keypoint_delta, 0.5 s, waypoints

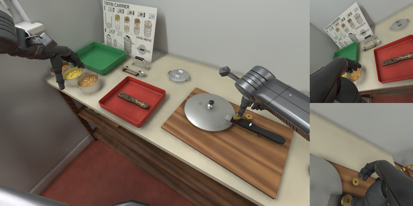R 317 475 371, 1 100 -1, 82 0 57, 52, tips 15 13 124, 24 80 126, 7 80 126, -10 41 66, -22 40 58. L -309 316 429, 0 100 0, -22 0 -97, 96, tips 15 12 123, 21 -106 124, 4 -106 125, -13 -107 122, -28 -104 102. Base. Camera 1368, -5 75 67, 100 7 0

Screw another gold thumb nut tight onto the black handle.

R518501506551500466447500536t500500500i500500500m500500500r500500500l501499501 L499500500501501500501500500 B500500500
